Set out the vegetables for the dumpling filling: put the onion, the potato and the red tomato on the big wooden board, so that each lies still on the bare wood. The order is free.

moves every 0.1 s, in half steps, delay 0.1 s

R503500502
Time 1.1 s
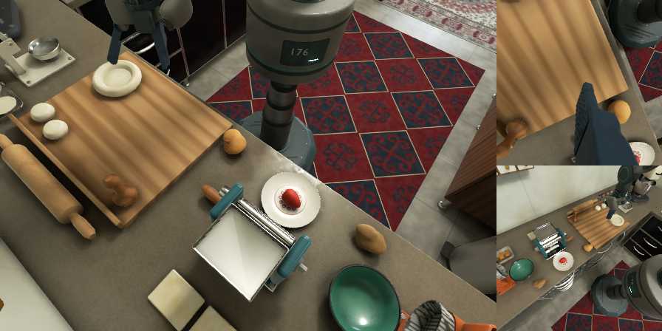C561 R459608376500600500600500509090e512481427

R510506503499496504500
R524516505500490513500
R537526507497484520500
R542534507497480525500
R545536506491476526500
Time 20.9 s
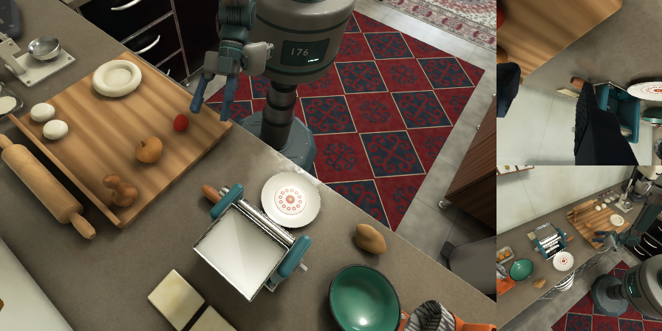C561 R494636357486562423598497479062e501502405

R604502440497464498500
R605502439497462498500
R605502439498462499500
R607502440498462499500
R607502440497462498500
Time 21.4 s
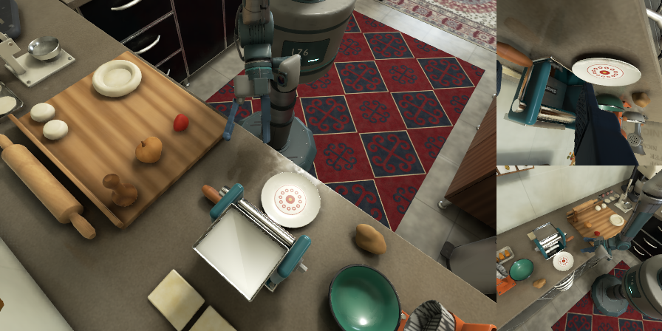C561 R520637340511561421599495510077e515503395

R606502441497462498500
R604502440497462498500
R603502442498464499500
R603504442498466499500
R603506442498468499500
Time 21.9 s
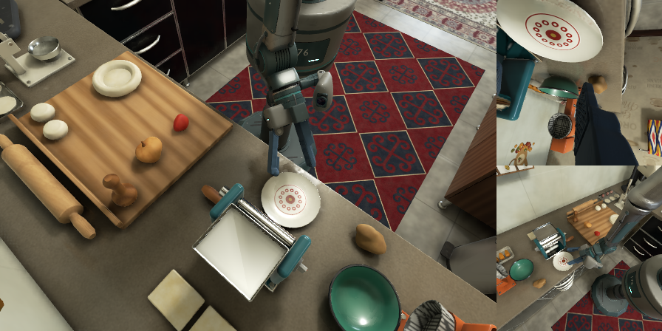C561 R547637324537559428591495542077e529506387

R600512439500472497500
R590516442500476497500
R580524450498480499500
R561528458498486499500
R544532468498490499500
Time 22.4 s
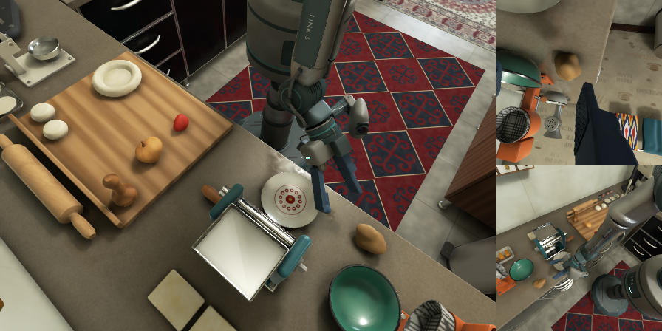C561 R571640309553558438578494562077e541513380

R523522482
R509510494
hold
hold
R516516485
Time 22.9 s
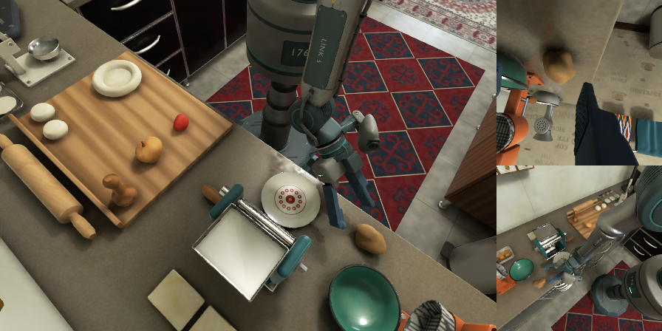C561 R577645304556557441575493565077e544518376

R532530467
R542538457
R542534457
R536530465
R533526469
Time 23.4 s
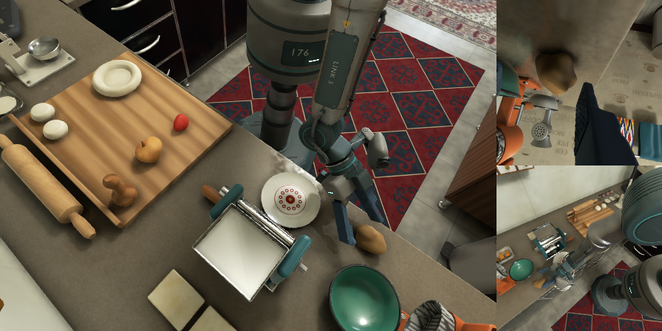C561 R584651296556558441575493565077e549526372

R527520477
R520516483499500502460
R507510488499500502460
R496504492500500500460
R494500498500500500460
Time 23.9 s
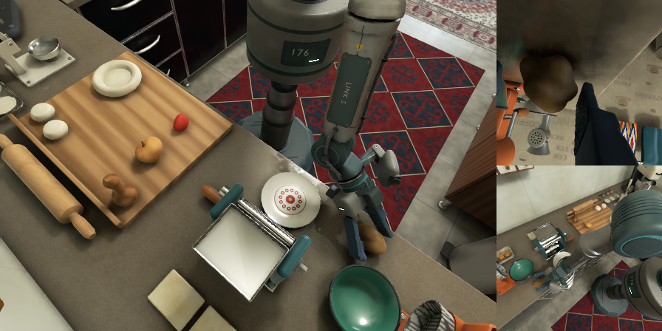C561 R589656290556558441575494565073e553533369

R499500502500500500474
hold
hold
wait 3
R489482514
R478460526
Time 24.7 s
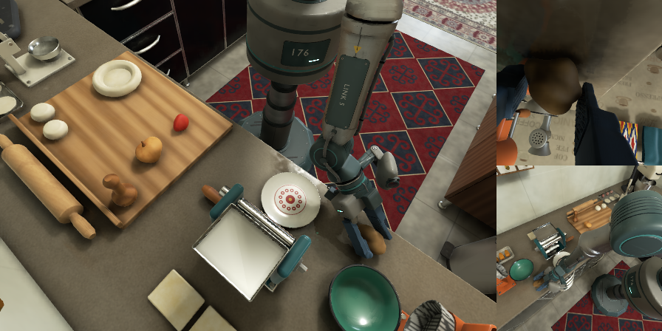C561 R589656289556558441575493566054e552533369

R463436540500506500500
R454428548500512500500
R441426556500516500500
R429432559500518500500
R418444561500520500500
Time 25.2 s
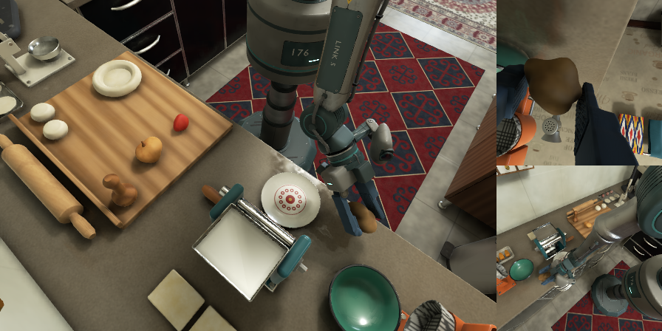C561 R578641298552558437580494560054e547516377

R410458560502522501500
R404476559502526501500
R398488557502528501500
R394498556500528500500
R393500557500530500500
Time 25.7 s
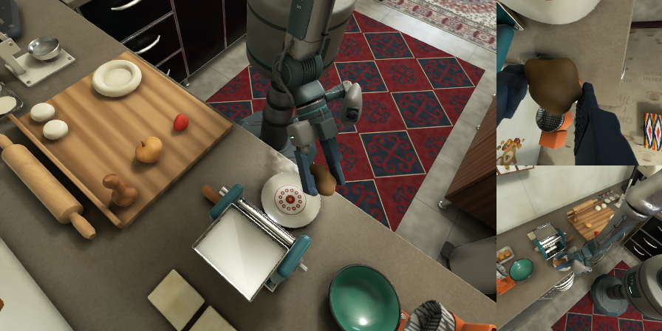C561 R554631313537558428591493541054e536503388

R393502557502532501500
R393502557502532501500
R391504556502534501500
R391504556502534501500
R391502556502534501500
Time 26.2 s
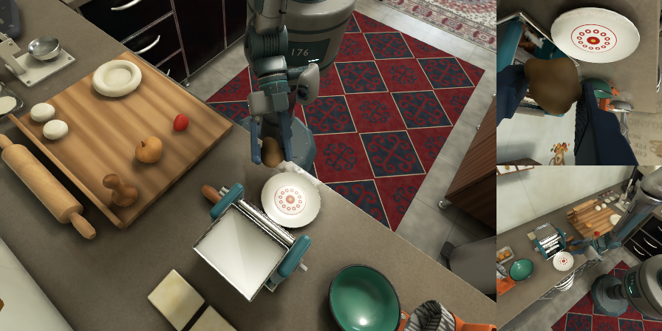C561 R529631326519559421598493518054e522500395

R390502558500534503500
R390502558499536502500
R392502559500536500500
R392502559502534501500
R392502559502532501500
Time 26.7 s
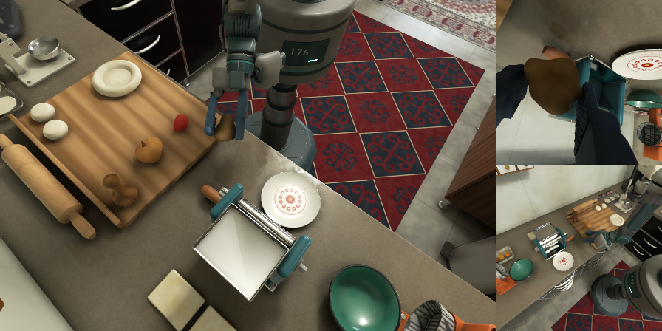C561 R498631342493559420599493486054e509499403

R392502559502532501500
R390502561502532501500
R390502561502530501500
R392502559502530501500
R393506560500528500500
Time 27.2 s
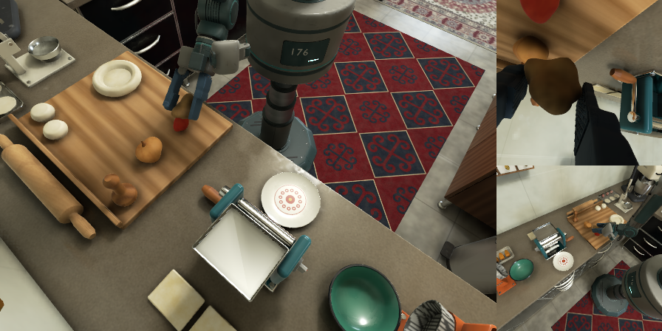C561 R470631356471560425591493460054e497499413

R396512560500526500500
R401528556502522501500
R413542550502520501500
R434556538502518501500
R454562528502514501500
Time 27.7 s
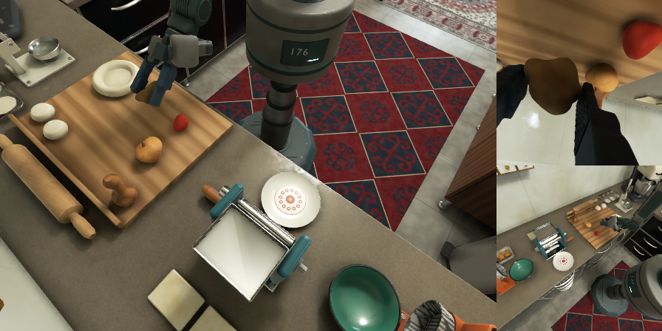C561 R444636370457560433581493442054e484504422

R475558517502508501500
R489548512500504500500
R498528506
hold
hold
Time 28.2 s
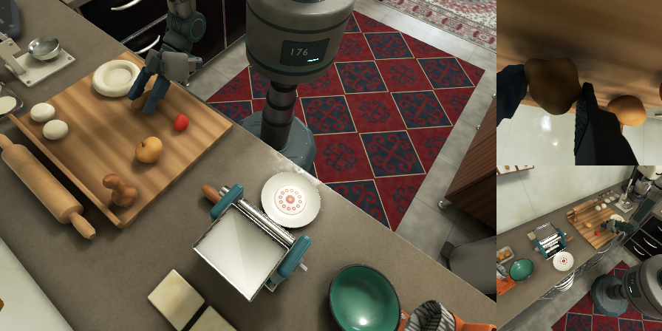C561 R437649374453560436577493437054e476516421

hold
R502500501
R502504501
R502510501
R502512504
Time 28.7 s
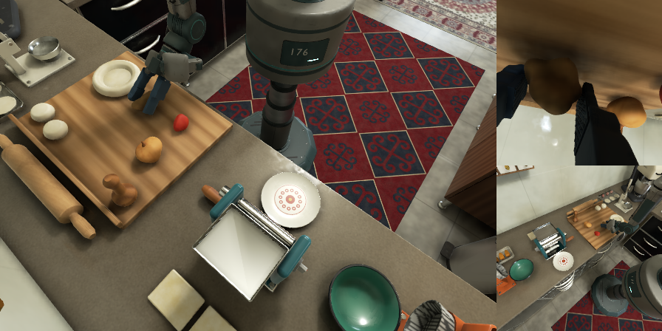C561 R437650374453560436577493437054e476516421

R502512504
R502512504
R502512501
R503500502
hold
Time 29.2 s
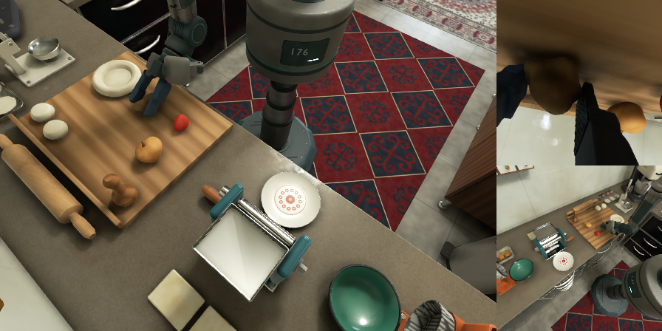C561 R437651374452560436577494437054e474518420

hold
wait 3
R502500501500500500527
hold
hold
hold
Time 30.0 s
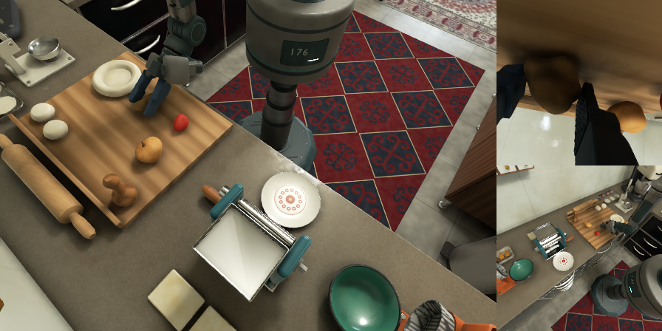C561 R437651374453561436577493437064e475518420

hold
hold
R505496504
R514486508
R524472515
R533456529
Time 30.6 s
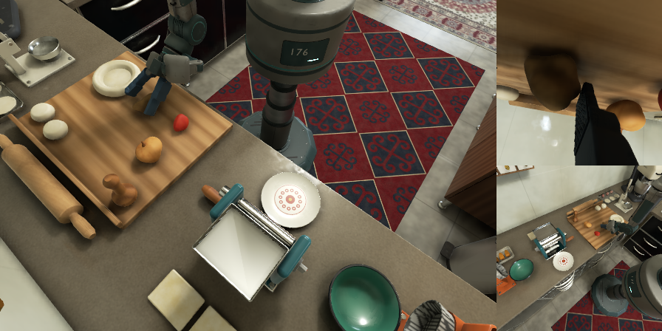C561 R438651374453561436577493437081e475517421

R536438542
R536420549
R534410548500500500509
R532410544
R529420539
